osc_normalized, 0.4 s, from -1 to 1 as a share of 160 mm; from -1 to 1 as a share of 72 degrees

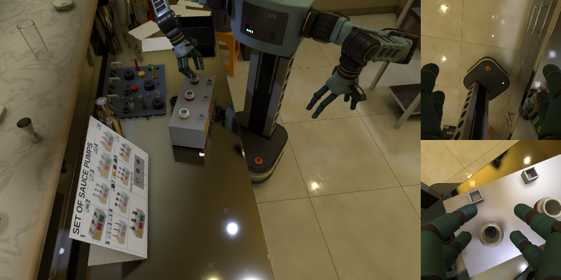R 353 -180 197, 1 57 -82, 100 -1 0, 40, tips 19 -23 131, 19 34 131, -19 32 131, -19 -32 131. L 422 379 337, 0 0 -100, 73 -69 0, 112, tips 19 66 131, 19 -66 131, -19 -66 131, -19 66 131. Base. Camera 1162 379 1000, -52 -31 -80, -51 86 0

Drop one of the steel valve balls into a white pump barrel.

[-0.001, 0.000, 0.006, 0.000, 0.000, 0.000, 0.28, 0.000, 0.000, 0.000, 0.000, 0.000, 0.000, 0.000, -0.042, 0.000, 0.000, 0.048, 0.000, 0.000, 0.000, 0.000, 0.000, 0.000, 0.000, -1.00, 0.000, 0.000, 0.000, 0.000, 0.000, 0.000, 0.000, 0.000, 0.000, 0.000, 0.000, 0.000, 0.000, 0.000, 0.000]
